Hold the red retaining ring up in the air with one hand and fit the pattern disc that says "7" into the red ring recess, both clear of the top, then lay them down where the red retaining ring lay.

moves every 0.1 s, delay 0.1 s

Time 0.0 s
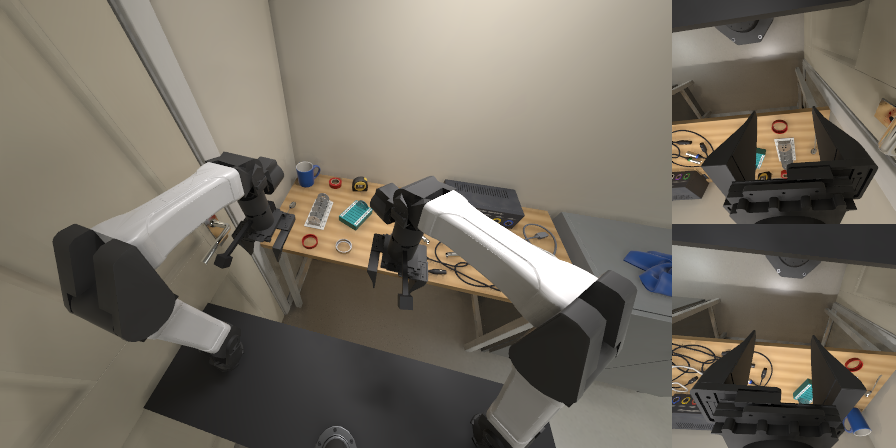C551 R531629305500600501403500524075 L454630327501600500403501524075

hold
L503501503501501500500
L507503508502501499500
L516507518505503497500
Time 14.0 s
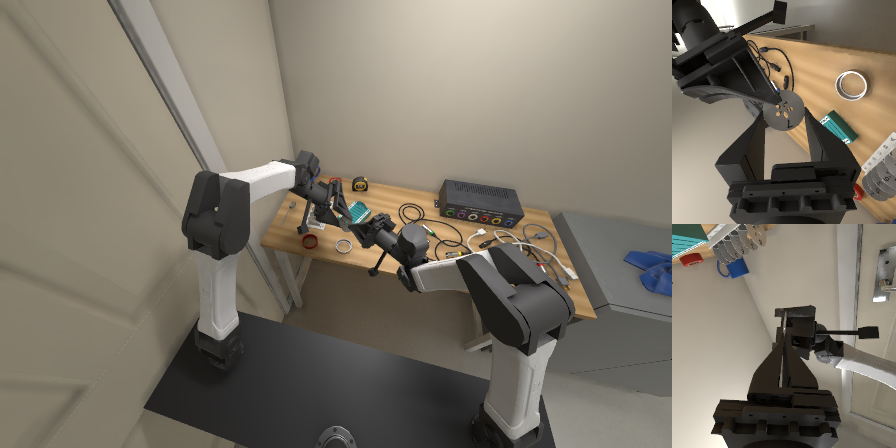C551 R509633358431491572436462434000 L509637364580560494440580507054

hold
L499493496499500498521
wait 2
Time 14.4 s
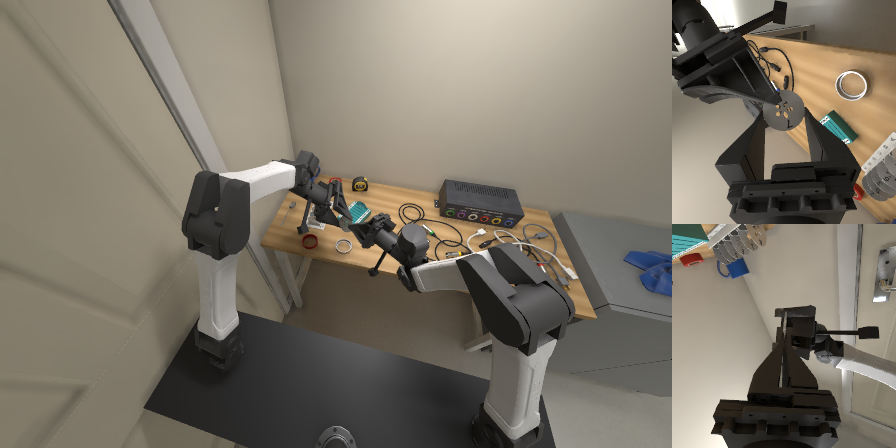C551 R509633358431491572436462434000 L509637364580560494440580507063

hold
R502506500 L497494500
R505506496 L493495503
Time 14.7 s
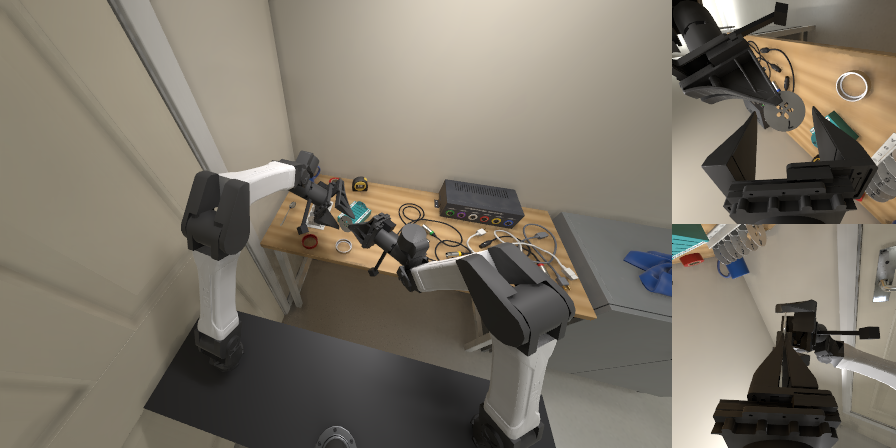C551 R509633358431491572436462434000 L509637363580560494441580506075

R510506490497501499500 L488496508500501499500
R516505485494501499500 L484499514503503500500
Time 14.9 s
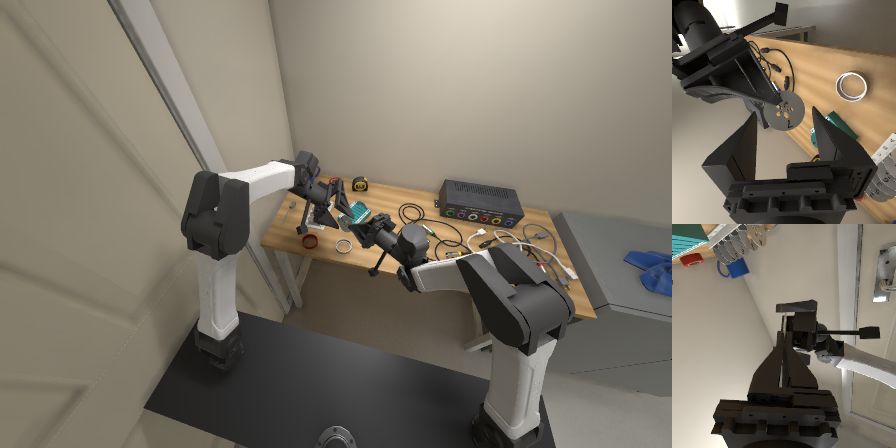C551 R509633358432491572435462434000 L508637364580559494441580506075

R519499486490500499500 L482505516508506501500
R518493492486500499500 L481513512511510503500
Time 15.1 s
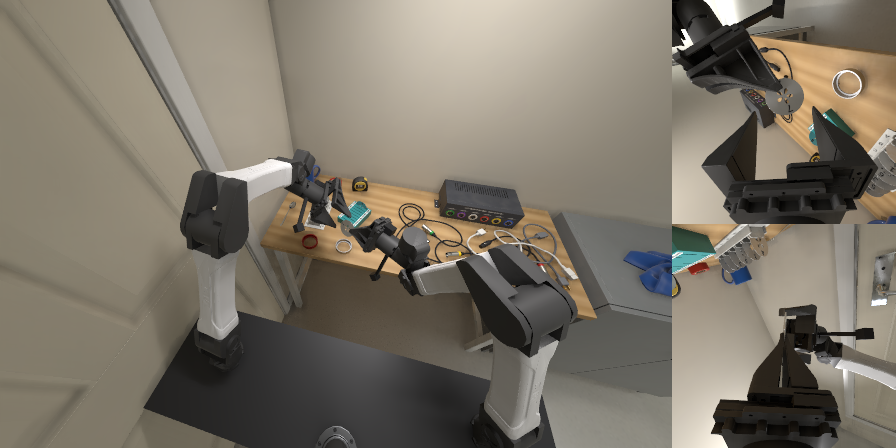C551 R511636356432495573435460436000 L506636365580560494441580507075

R515492498483500500500 L481519507514513505500
R512495499481500500500 L482521506515515506500
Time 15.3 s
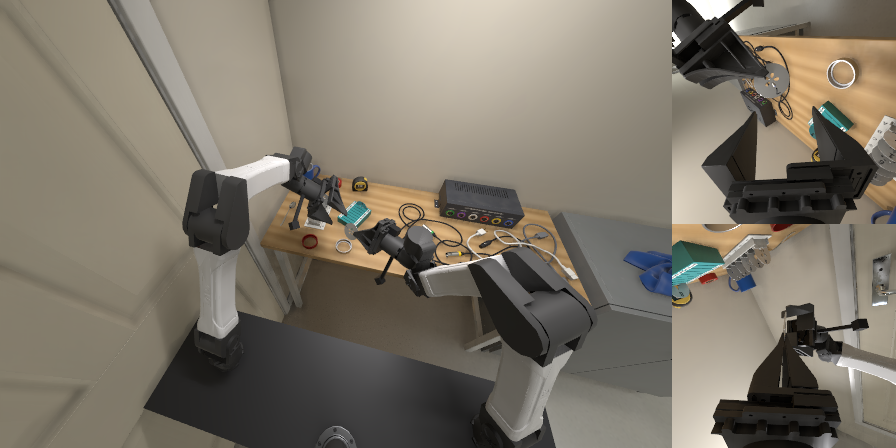C551 R514636354432501573434456439000 L503637367579561494441579516075

R510496502479499500500 L482521505517515507500
R510494502479499499500 L481521506517515507500
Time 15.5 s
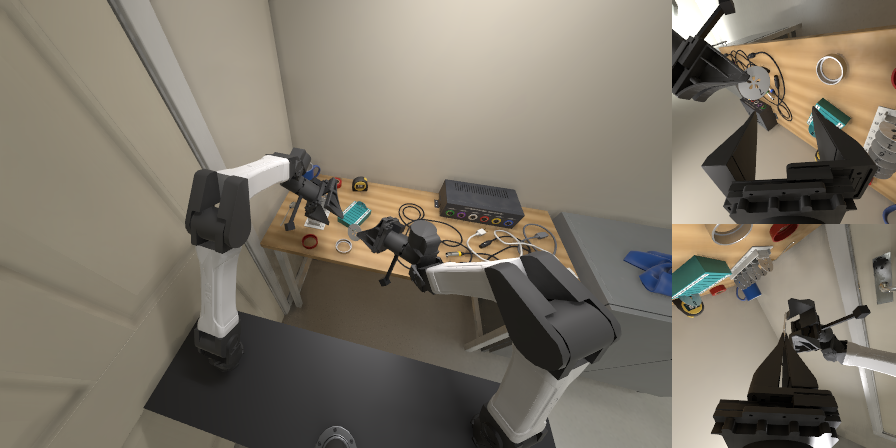C551 R516636354432510572434449445000 L500640368576564492440575528075

R510491503480499500500 L480521506518515507500
R510490503480500500500 L480522505517515507500
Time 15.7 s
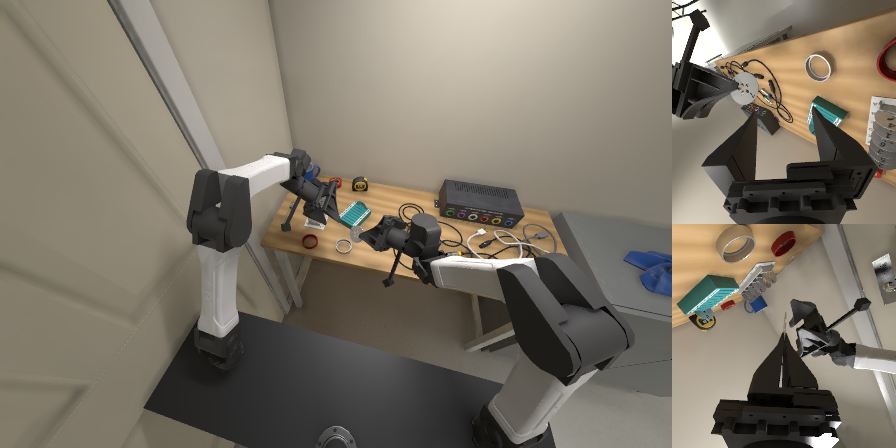C551 R518637354431521570434443452000 L497643369573567493441569541075

R509490503481500500500 L480523503517515507500
R509490503480500500500 L479525502516515508500
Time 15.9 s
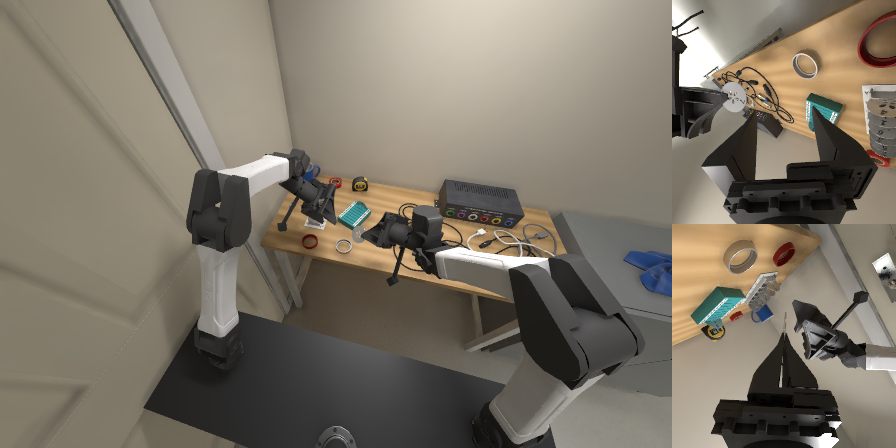C551 R519638354431530566434437459000 L494646370571571494443562554075

R509490503480499500500 L479523502517516508500
R509491504480499500500 L480520503519516507500
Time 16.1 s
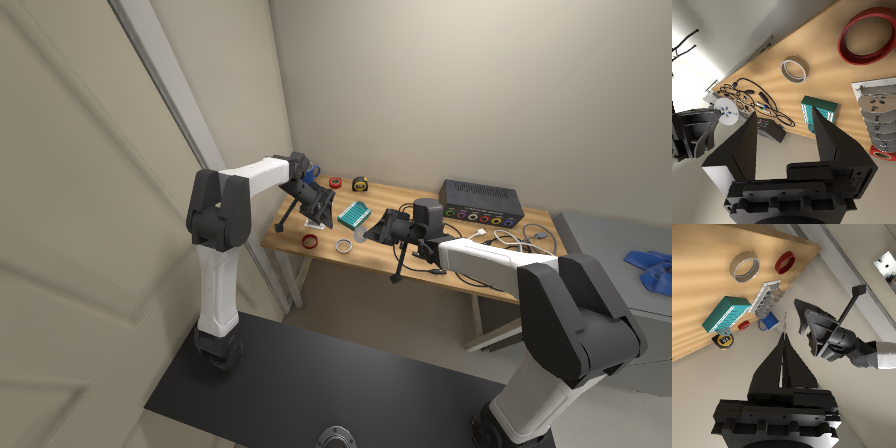C551 R521637354432538562433433467000 L491650370567574494445554564075

R509496504479499500500 L481517504520516506500
R509501502477500499500 L482515505520515506500
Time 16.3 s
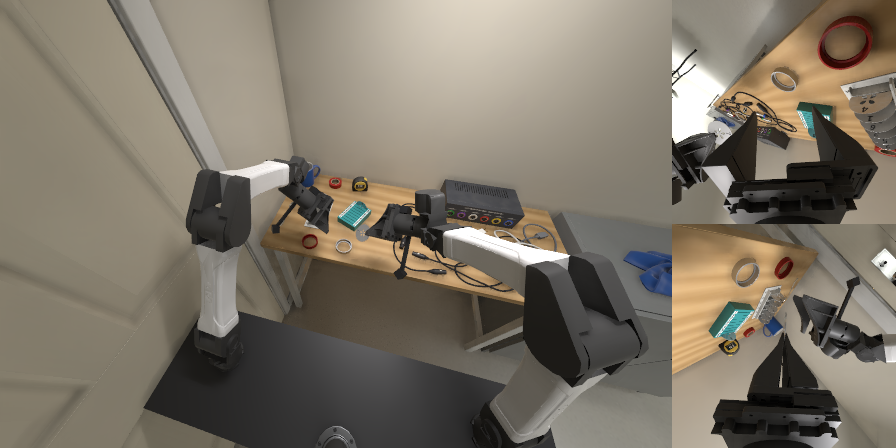C551 R522635354431545557433430474000 L488655370563577495450546574075

R510504501476500499500 L482515506520515506500
R510503501476500499500 L482515506520515507500
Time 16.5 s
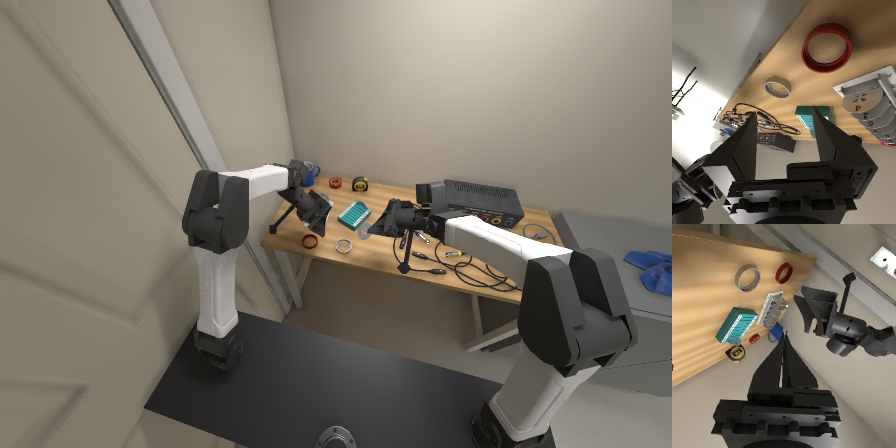C551 R524635355431552551433428483000 L485658371560580498456536582075

R510501502477499500500 L482517505518514506500
R509500502478499500500 L482519505517513506500
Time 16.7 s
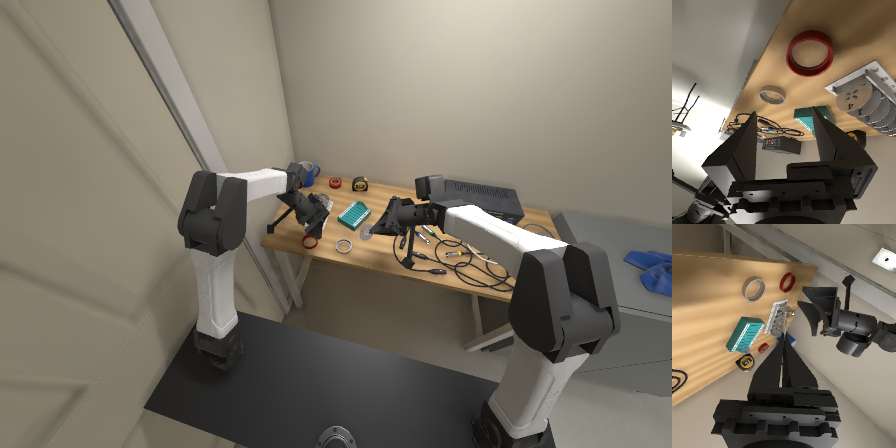C551 R525636355432559543432427493000 L483661371558582501462525589075

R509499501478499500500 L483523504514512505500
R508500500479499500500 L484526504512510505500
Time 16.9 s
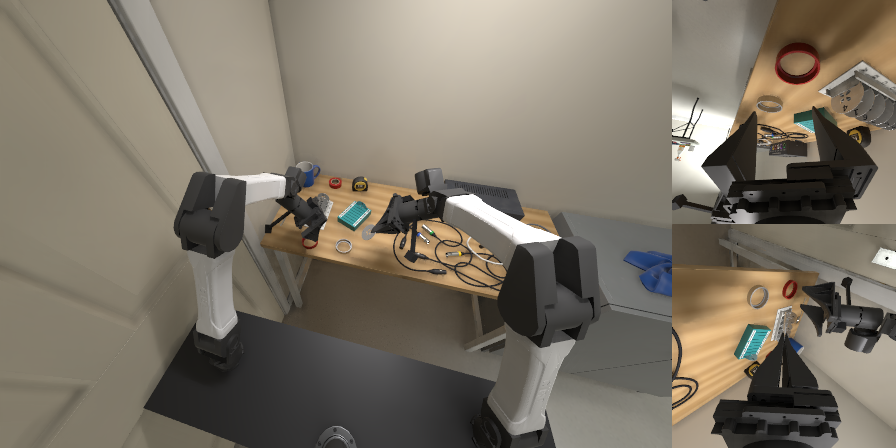C551 R527636355432565535432427502000 L480664372555583505469515594075

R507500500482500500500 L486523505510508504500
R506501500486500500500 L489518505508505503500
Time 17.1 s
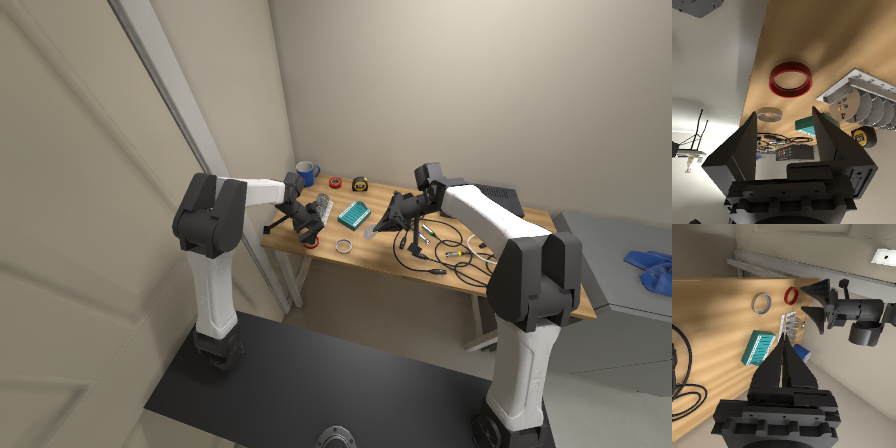C551 R528635355432569527431428510000 L478669372553585506475508596075

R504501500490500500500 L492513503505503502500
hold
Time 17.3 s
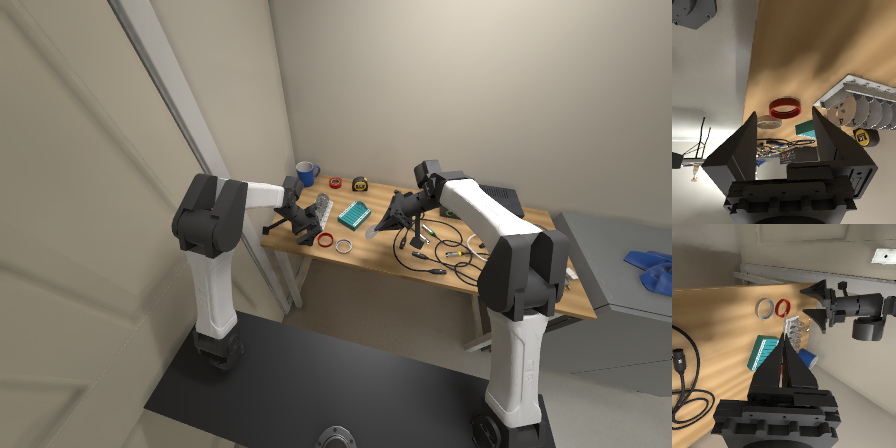C551 R529635355433571521431430517000 L476672373552585509479503598075

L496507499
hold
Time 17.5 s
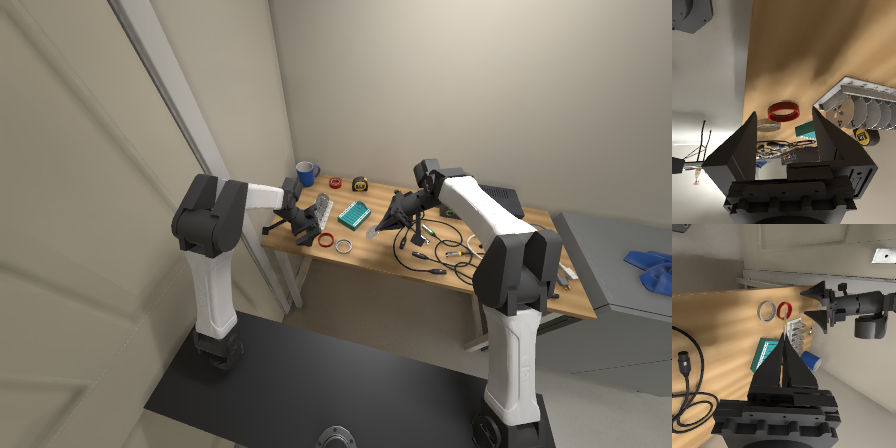C551 R529635355433572518430431519000 L476673374552585510480501598075

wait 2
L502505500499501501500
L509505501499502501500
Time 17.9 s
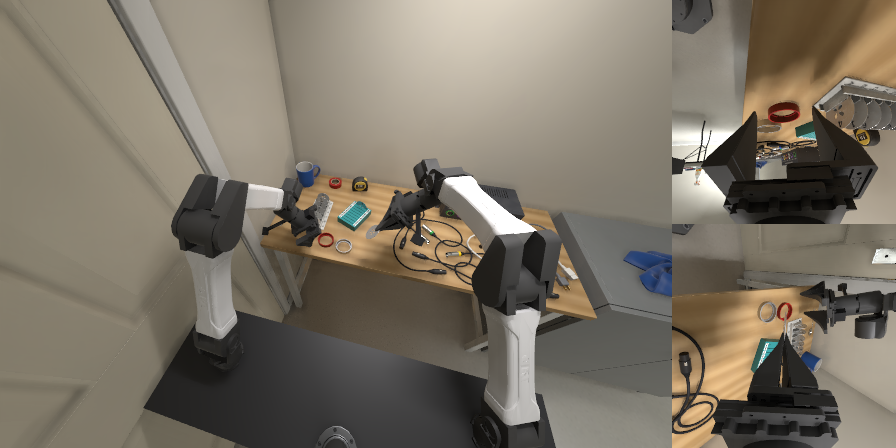C551 R529635354433572518430431520000 L476673374552585510480501598075

L520506503498504500500
L532506506497505499500
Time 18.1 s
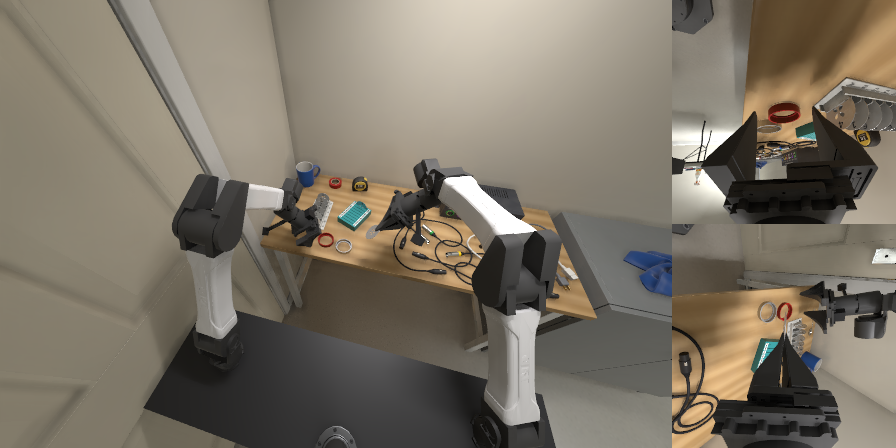C551 R529635355433572518430431520000 L476674373552585509480501598075

L537508506497505499500
L534511504497505499500
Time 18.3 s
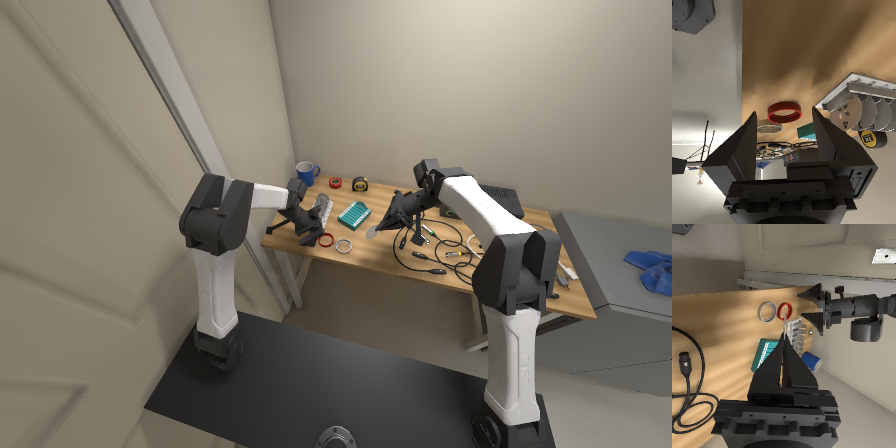C551 R529635355433572518430431520000 L481674374552585507483502599075

L524516500
L515519498497502500500
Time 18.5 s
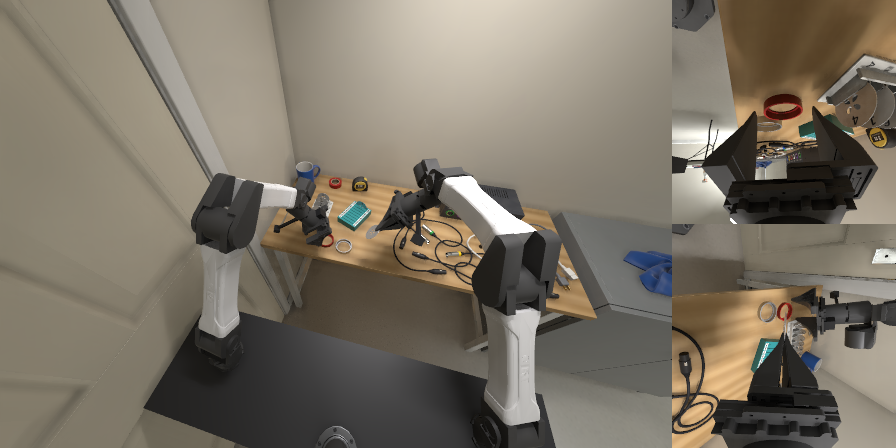C551 R529635355433572518430431520000 L486675375553585505486503599075

L509518498497500500500
L508513500
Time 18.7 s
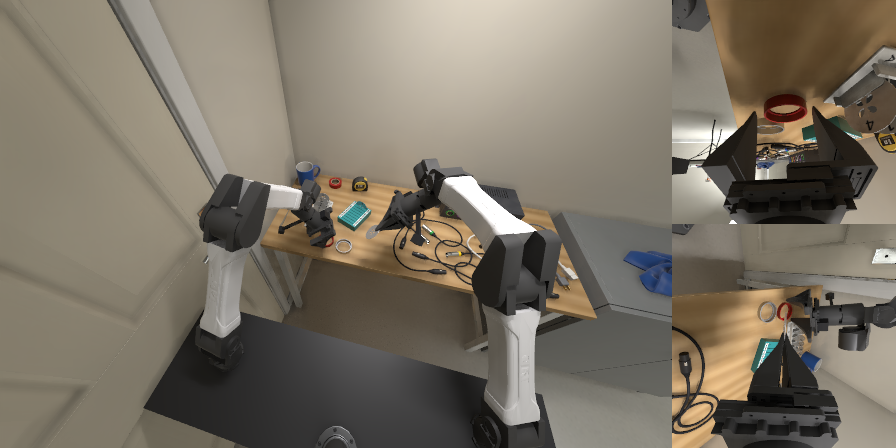C551 R529635355433572518430431520000 L489678375552585502487505599075

L506508501
hold
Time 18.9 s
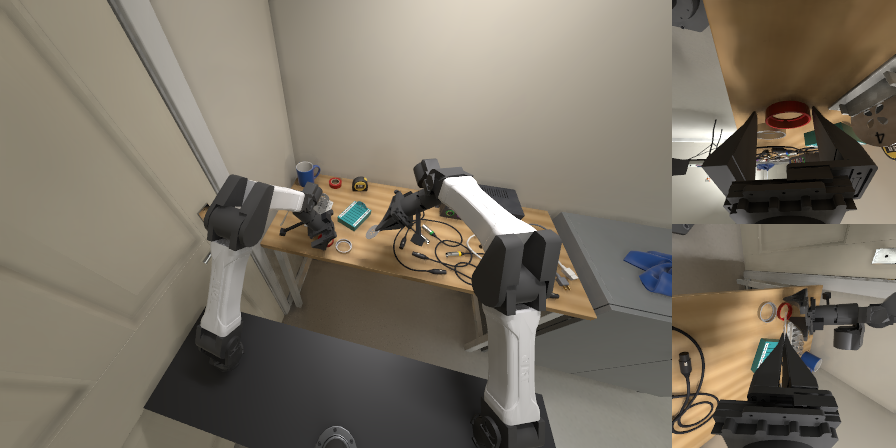C551 R529635355433572518430431520000 L489680374552585502487506599075

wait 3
L506505501
L507503501500502499500
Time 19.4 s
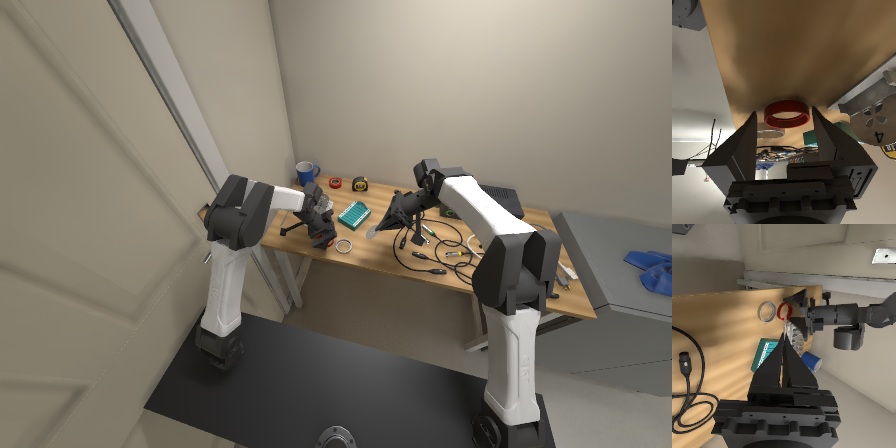C551 R529635355433572518430431520000 L490680375552585502487506599075

L508501502
L508500502
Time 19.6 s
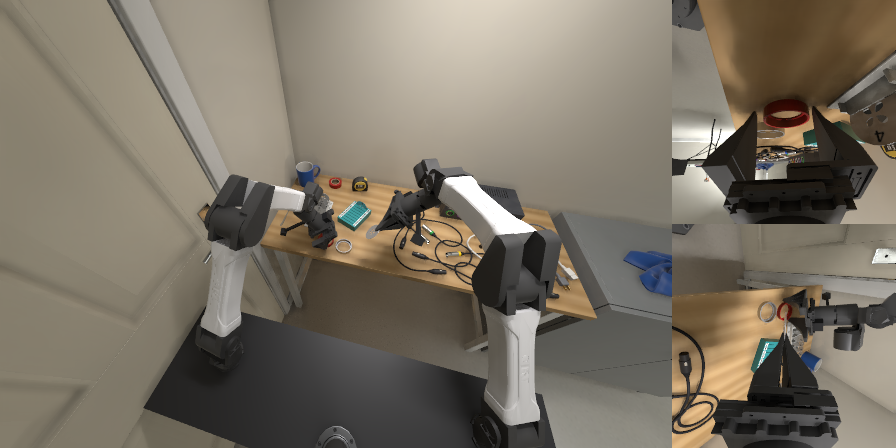C551 R529635354433572518430431520000 L490680375553585502487505599075

L506501501499501499500
hold
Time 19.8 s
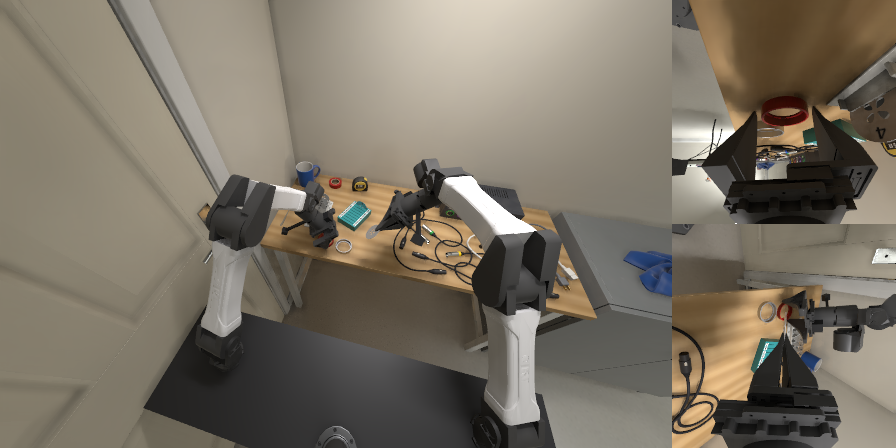C551 R529635355433572518430431520000 L491680375553585502488505599075

hold
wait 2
L503502499499501499482
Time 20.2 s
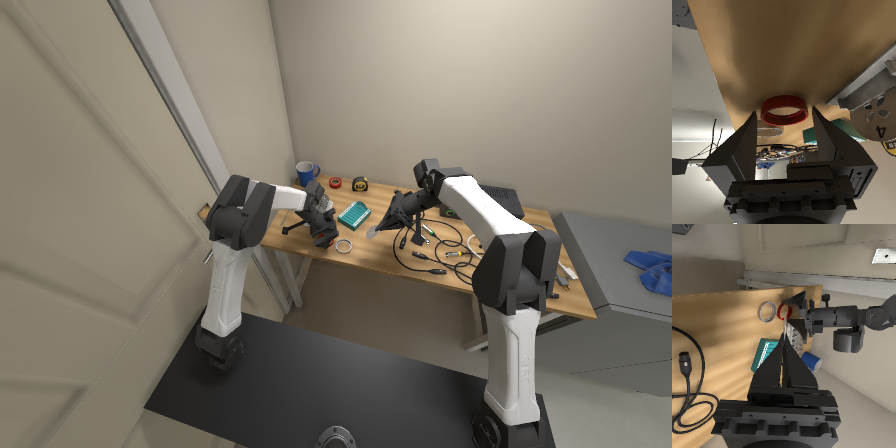C551 R529635355433572518430431520000 L491680376553585502488505599075

hold
hold
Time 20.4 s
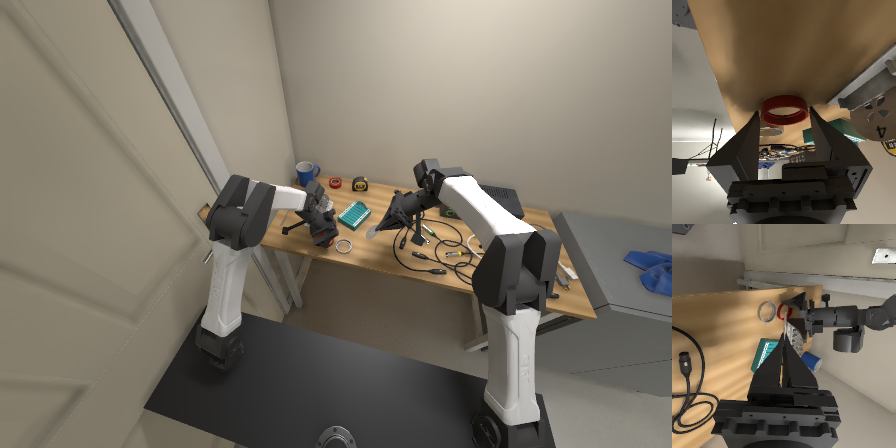C551 R529635355433572518430431520000 L491680376553585502488505599061

L503502499499501500493
L502502499
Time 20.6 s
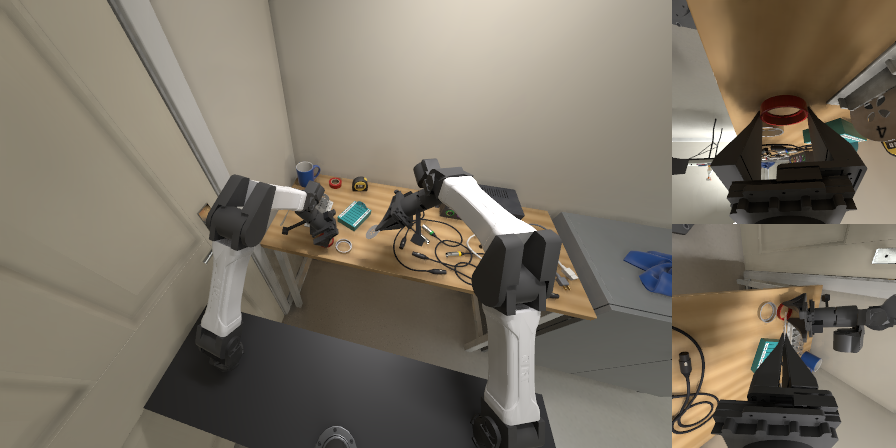C551 R529635355433572518430431520000 L491680376553585502488505599061

L502502499
L502502499499501499504
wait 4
L503496498
L505488497499502499500
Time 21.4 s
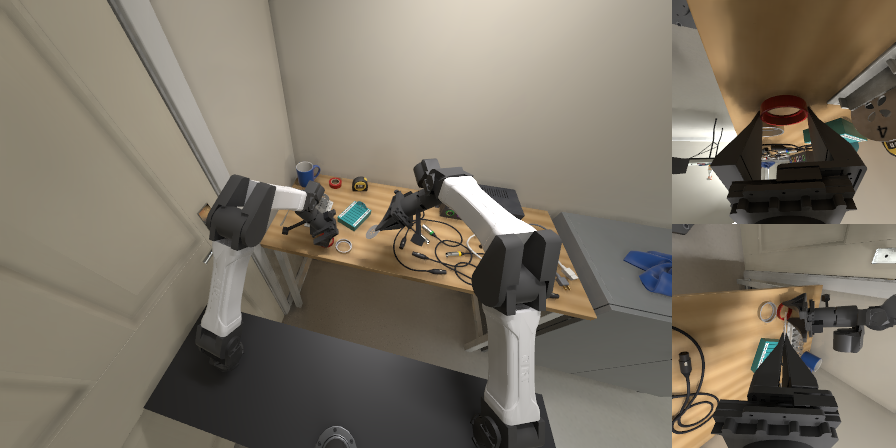C551 R529635355433572518430431520000 L491680376553585502488505599061

L508476495500503497500
L514464493501505494500
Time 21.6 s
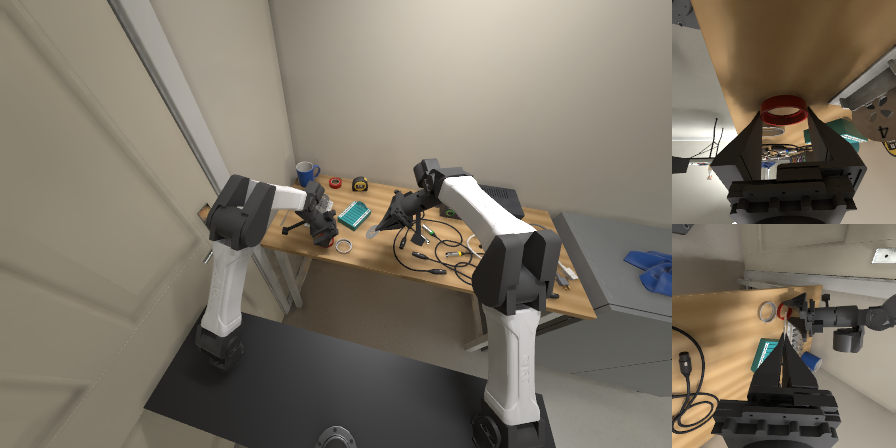C551 R529635355433572518430431520000 L491679375553585501488507599061

L523456490503508490500
L532455486504511486500
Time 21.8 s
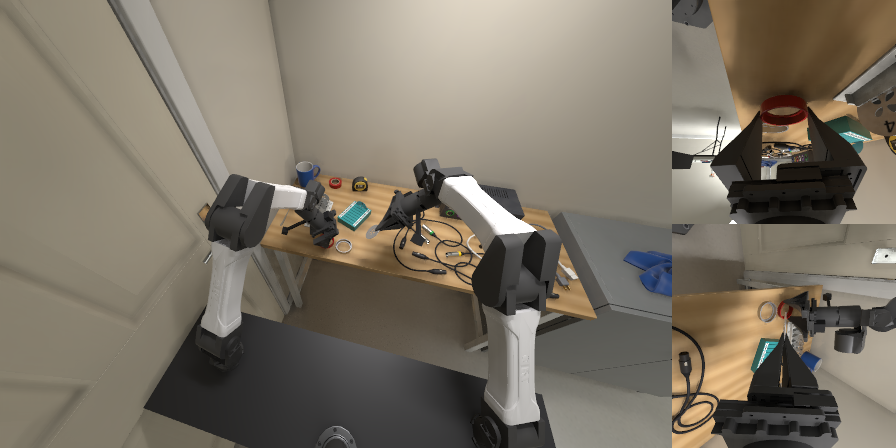C551 R529635355433572518430431520000 L492677373554584498490508599061

R501502501 L538461482504514484500
R500503502 L540468476503515483500
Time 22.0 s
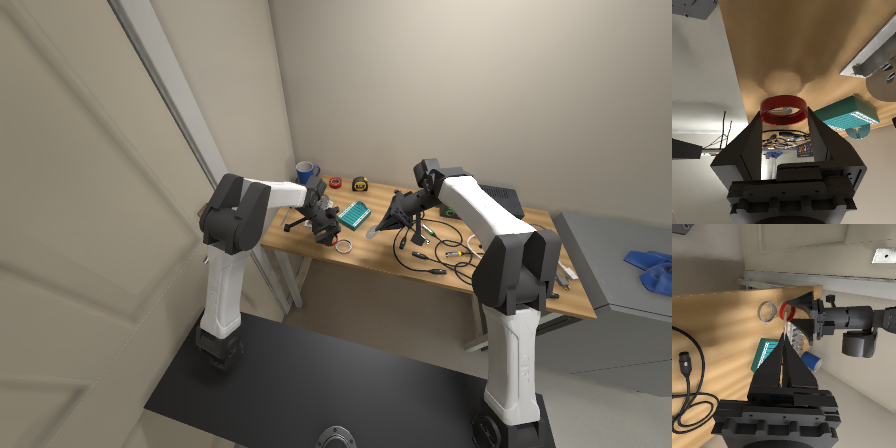C551 R529635355433572518430431520000 L497670371560580497496507600061

R497507502 L539475472502515484500
R494510503 L538477471501515484500
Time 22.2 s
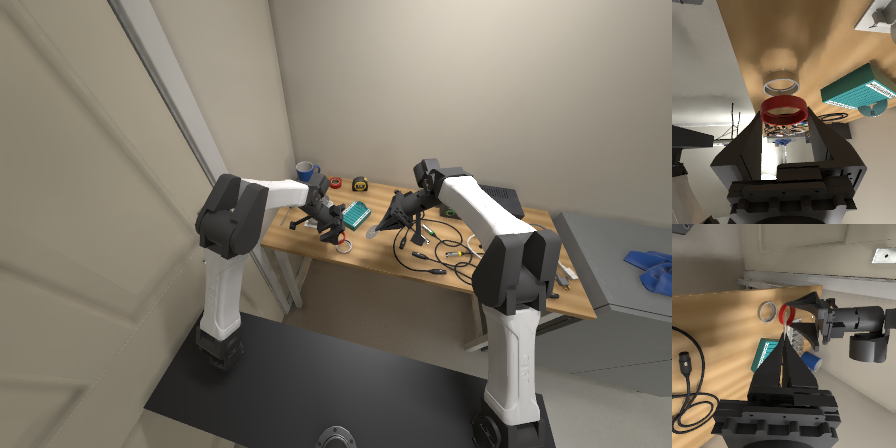C551 R529635355433572518430431520000 L503664368566574493505505600061

R492512504500499500500 L536478474502514485500
R490515503 L532478479503512486500
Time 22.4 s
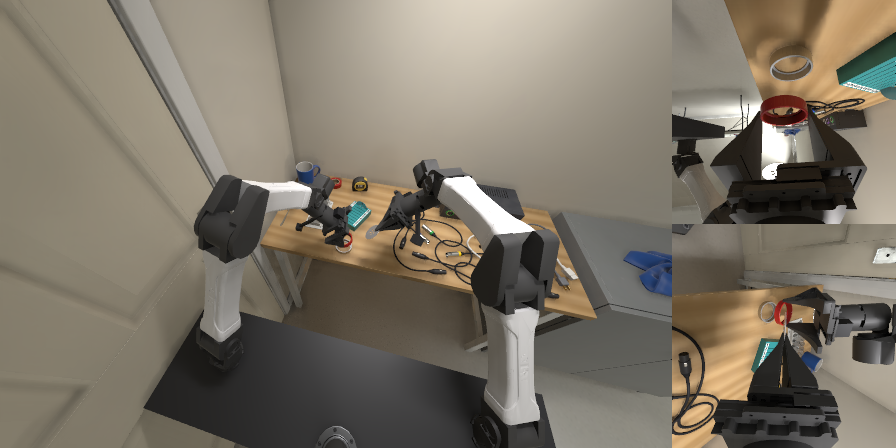C551 R528636355433572517430431519000 L509662363571569487513504599061

R489516501 L525480485503509489500
R489514501 L517483490503507492500
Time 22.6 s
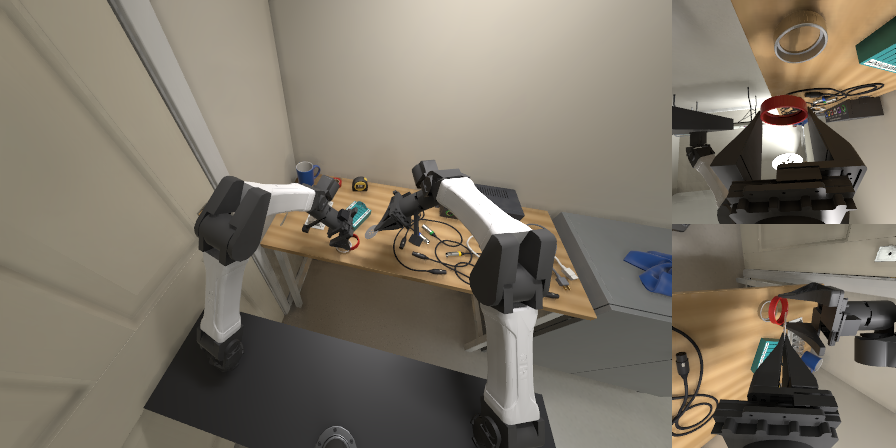C551 R528638356433572518430431519000 L515659359575563482521503598061

L510488495
R496509500
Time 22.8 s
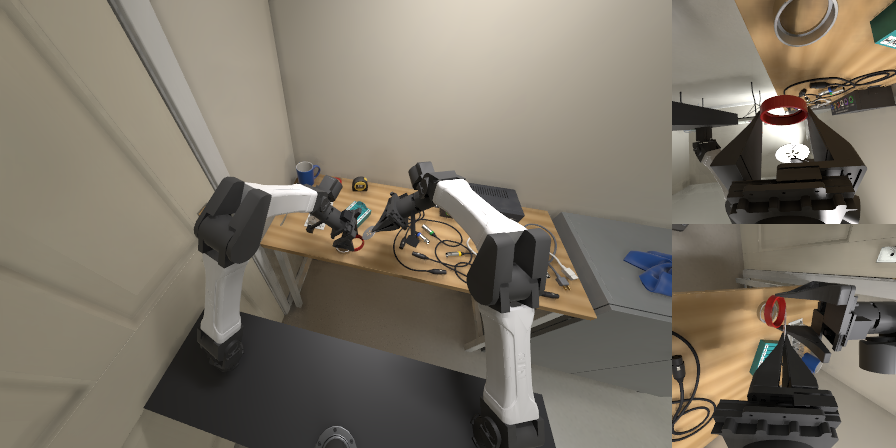C551 R526639356433572517430431518000 L517657357577560480524501597061

hold
hold
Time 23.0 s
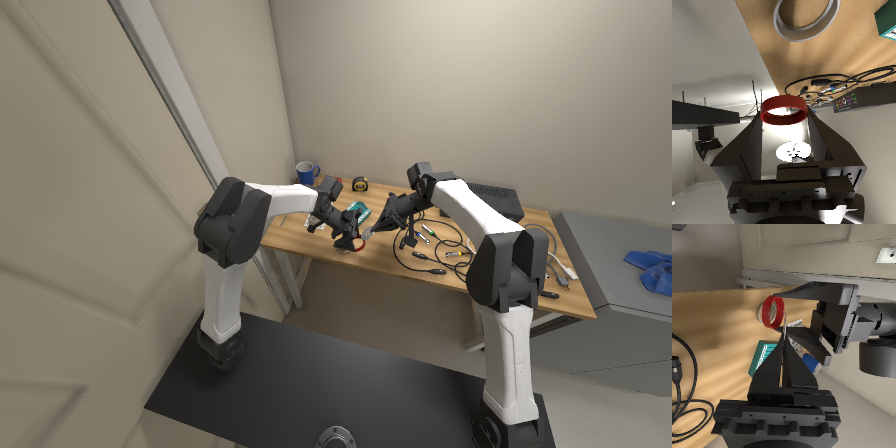C551 R525639356433572518430430518000 L518657357577560479525501597061

hold
R495513499502501499500
R490519499506501499500
